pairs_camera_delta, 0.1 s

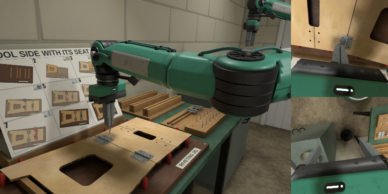R 579 -294 1169, -3 96 27, -59 20 -78, 110. L -113 75 655, -2 96 28, -59 21 -78, 1. Base. Camera 338, 4 -96 -27

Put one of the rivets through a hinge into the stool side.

R: position x=+0 y=+0 z=+0 | L: position x=-31 y=+3 z=-15 rotation rx=-0.2 ry=-0.2 rz=+0.5 grip=-1 | base forward=+0 left=+0 turn_left=+0.0
